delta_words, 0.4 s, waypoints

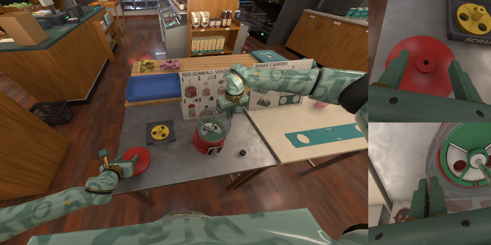R 217 433 398, 16 99 3, -97 17 -19, 4. L -256 539 237, -3 64 77, 100 -1 5, 60. Base. Camera 634, 0 77 64, 100 0 0

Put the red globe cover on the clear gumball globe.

R down 1 tipaway 0 close 4 L left 3 down 57 away 27 B500500500
